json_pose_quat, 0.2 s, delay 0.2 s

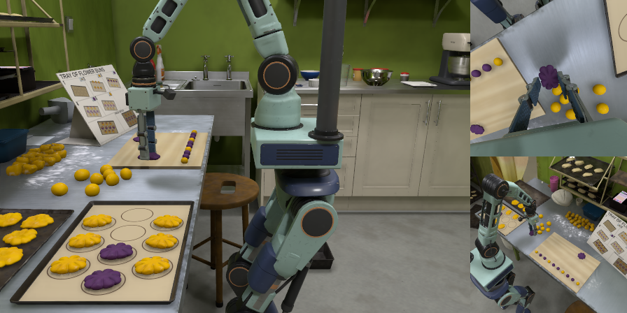R 400 21 89, 0 -1 -100, 17 98 -1, 43. Base. Camera 168 1157 419, -1 -96 -29, -100 1 1
{"arm": {"position": [0.400, 0.021, 0.089], "rotation": [0.002, 0.087, 0.996, -0.005], "gripper": 0.043}, "base": [0.000, 0.000, 0.000]}

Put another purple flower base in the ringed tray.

{"arm": {"position": [0.395, 0.124, 0.089], "rotation": [-0.001, 0.103, 0.995, 0.001]}}
